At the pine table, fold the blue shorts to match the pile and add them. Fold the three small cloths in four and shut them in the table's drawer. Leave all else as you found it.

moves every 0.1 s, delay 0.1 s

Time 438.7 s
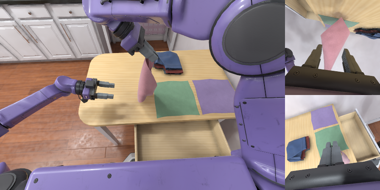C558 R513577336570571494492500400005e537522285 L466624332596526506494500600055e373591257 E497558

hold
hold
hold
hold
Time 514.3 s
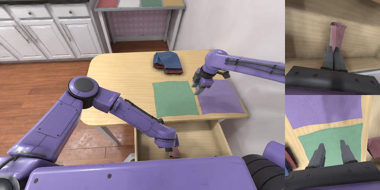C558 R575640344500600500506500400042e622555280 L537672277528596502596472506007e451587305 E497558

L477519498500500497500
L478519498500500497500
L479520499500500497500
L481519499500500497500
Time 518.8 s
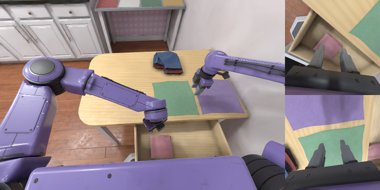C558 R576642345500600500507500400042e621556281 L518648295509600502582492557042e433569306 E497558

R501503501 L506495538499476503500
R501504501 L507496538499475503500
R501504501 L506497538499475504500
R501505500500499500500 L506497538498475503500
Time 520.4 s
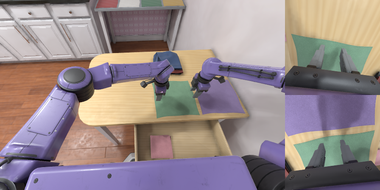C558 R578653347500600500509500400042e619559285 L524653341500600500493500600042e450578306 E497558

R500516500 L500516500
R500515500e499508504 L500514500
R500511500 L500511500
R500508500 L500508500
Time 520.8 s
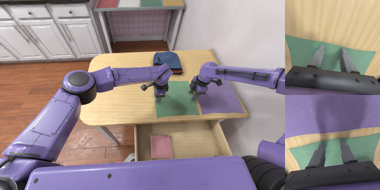C558 R578659347500600500509500400042e618561287 L524658342500600500491500600042e451581305 E497558

hold
hold
hold
hold
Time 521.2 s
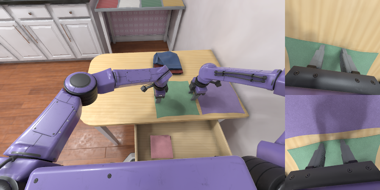C558 R578660347500600500509500400041e619562287 L524660342500600500491499600042e452583306 E497558

R500503499500500500493 L500501500499500500491
hold
hold
hold
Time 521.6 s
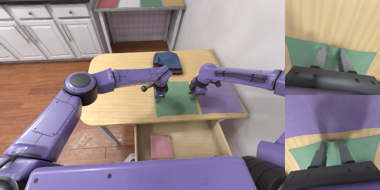C558 R578660347500600501509501400035e619562287 L524660342500600500491500600033e452583305 E497558

R500503499499500500493 L500501500500500500494
hold
R501503499499500500492 L500501501500500500493
hold
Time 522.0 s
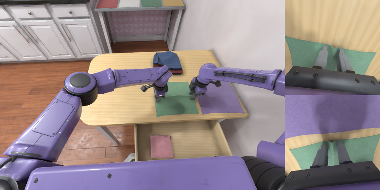C558 R578660347500600501509501400020e619562287 L524660342500600500491500600021e452583305 E497558

R501503499500500500493 L500501501500500500492
hold
R501503499500500500495 L500501500500500500496
hold
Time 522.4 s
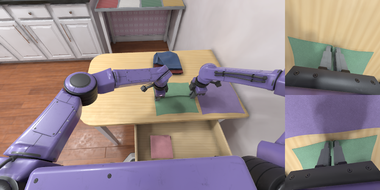C558 R578660347500600501509501400006e619562287 L524660342500600500491500600007e452583305 E497558

L500501500500500500497
hold
L500501500500500500506
hold
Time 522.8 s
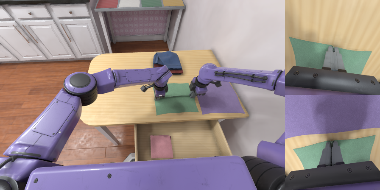C558 R578660347500600501509501400007e619562287 L524660342500600500491500600005e452583305 E497558

R500503500499500500495 L500501501500500500495
hold
hold
hold
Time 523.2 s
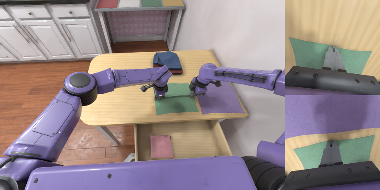C558 R578660347500600500509500400003e619562287 L524660342500600500491500600003e452583306 E497558

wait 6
R501497500 L500495501
R500489500 L500487501
R500478501 L500476501
R499468501 L500468501
R499463502 L499463502
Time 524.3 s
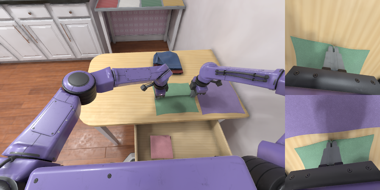C558 R578658347499600500509500400003e619561286 L524657341500600500491500600003e451581305 E497558

R499462503 L499462503
R498463507e501489494 L498463507
R497464511e498490498 L497464511
R496465517 L496465518
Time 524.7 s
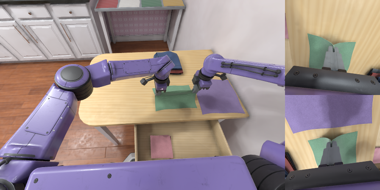C558 R578646348500600500509500400003e620557283 L523646343500600500491500600003e450574306 E497558

R495466521500501500500 L495467522500501500500
R494469524 L494470525
R494475524 L494475526
R494481523 L494481525500501500500
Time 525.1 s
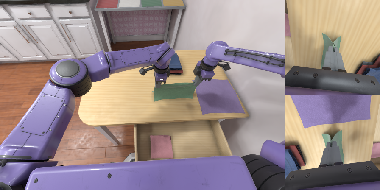C558 R576635354500600500508500400003e617553285 L522635349500600500492500600003e451569306 E497558

R495486521500501500500 L494486523
R496492515502501500500 L495492516502501500500
R497499508504501500500 L496498509504501500500
R497507499507501500500 L497507500506501501500
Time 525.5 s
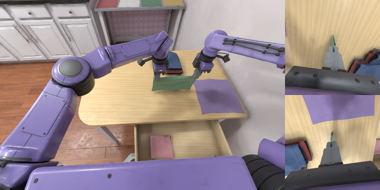C558 R575630360500600500507500400003e613551289 L520629356500600500493500600003e454567305 E497558

R499514491508501500500 L498514493508501501500
R499520485510501500500e519510483 L499520487510501501500
R500522481510501501500 L500522483511500501500
R500523477511500501500 L500523478511500500500
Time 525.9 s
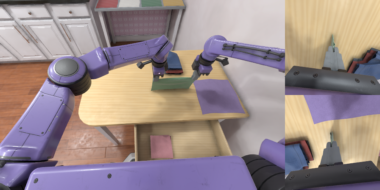C558 R574633359500600508506508401003e616552286 L520633355499600508494492600003e450567306 E497558

R501524474511500501500 L501524474511500500500
R501524471511500500500 L502524471511500500500e487501501
R501524470511500500500 L502524470511500501500
R501524470512500500500 L501524470511500501500
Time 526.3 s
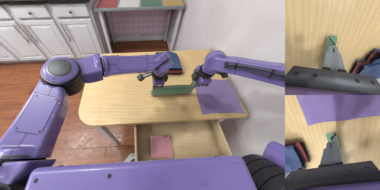C558 R575641352499598520506520402003e623557278 L520640348499598520494480598003e444569306 E497558

R501523470512500501500 L501523470512500501500
R501522470513500501500 L501522470512500501500
R501521471512500501500 L501521470512500501500e503505500
R501520472512500501500 L501519471512500501500e503514501
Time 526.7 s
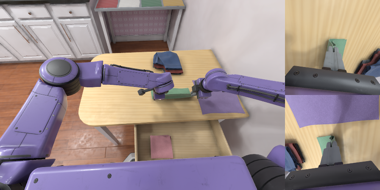C558 R575648342498595533506533406003e630564268 L520648339498594533494467594003e443569306 E497558

R501518473511500500500e512535459 L501518472511500501500e502521501
R501516474511500500500e509535459 L502516474510500500500e501529500
R500515476510500500500 L502515476509500500500e500533499
R500512480508500500500 L501512480508500500500e501531498
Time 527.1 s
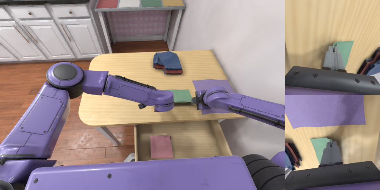C558 R576654333497590544505544410003e635575255 L521654330497590544494456590003e444575306 E497558

R500509485506500500500 L501509485506500500500e500524498
R500505491 L500505491504500500500e500513499
R500503496e500507491 Le501508499
Re501502496
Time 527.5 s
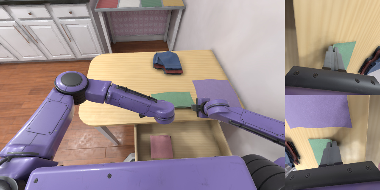C558 R576658328497586551505551414003e635582246 L521657324497586551494449586003e444583306 E497558

hold
hold
L500500500
hold
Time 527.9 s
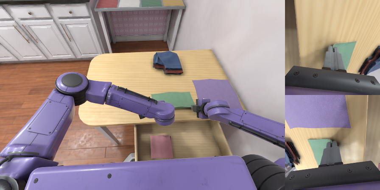C558 R576658328497586551505551414003e635583245 L521657324497586551494449586003e444584306 E497558

R500499500500500500510 L500500500500500500510
L500499500
R500497499500500500507 L500497499500500500505e499505499
R500495498 L500495498e498507499
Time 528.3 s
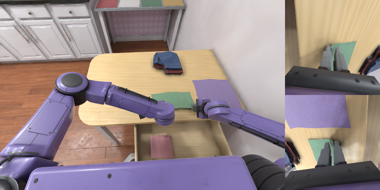C558 R576658328497586551505551414018e635583245 L521657324497586551494449586018e444584306 E497558

R500492494 L500493495e497507499
R500489489 L500490490e497508499
R500488488 L500489488e498507499
R501492491
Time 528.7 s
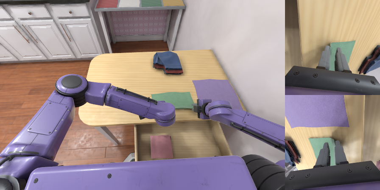C558 R576655325497586551505551414018e635585241 L521655322497586551494449586018e443586305 E497558

L500496495
hold
R500500500
hold
